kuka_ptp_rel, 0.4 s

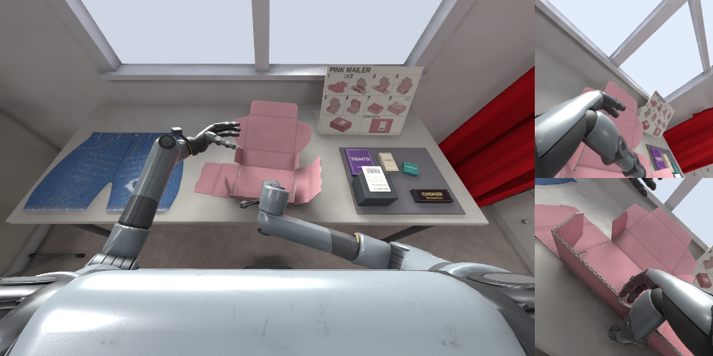R joints 15 26 -67 110 -8 -80 74, 416 1 21, -7 0 -100, 100 2 -7, 53, tips 17 12 124, 27 82 124, 6 81 124, -16 81 121. L joints 7 27 -6 100 90 -49 31, 587 121 197, -4 -99 -13, -99 2 14, 96, tips 17 10 123, 29 -104 124, 6 -102 126, -17 -99 123. Torso joints 668. Base. Camera 115 0 668, 53 0 -85, 0 -100 0

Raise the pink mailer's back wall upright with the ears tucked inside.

R: PTP_REL {A1 0.02, A2 -0.01, A3 0.02, A4 -0.04, A5 0.05, A6 0.02, A7 -0.02}
R: GRIP(54.5)
R: SET_index({index_x 0.0, index_y -0.9, index_z 0.7})
R: SET_middle({middle_x 0.0, middle_y 1.3, middle_z 0.4})
L: PTP_REL {A1 0.80, A2 -0.86, A3 -0.49, A4 -2.00, A5 0.16, A6 0.22, A7 -1.48}
L: SET_ring({ring_x -0.2, ring_y -2.3, ring_z -0.4})
